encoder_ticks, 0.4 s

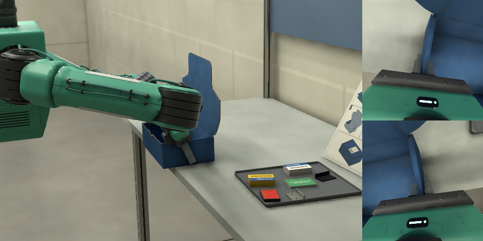R joints 80 34 -99 116 52 -78 89, 549 -99 21, 40 0 -92, -2 -100 -1, 10. L joints 54 39 -69 118 42 -92 69, 551 146 21, 39 0 -92, -1 -100 -1, 9. Torso joints 634. Base. Camera 35 -1687 602, 28 92 -27, 95 -30 -3
2954,2436,917,3364,2636,1155,3065,10,2665,2491,1260,3386,2531,1005,2832,9,634,0,0,2048

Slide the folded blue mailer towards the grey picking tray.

2966,2436,924,3358,2632,1155,3058,0,2679,2485,1267,3379,2526,1007,2821,0,632,0,0,2048
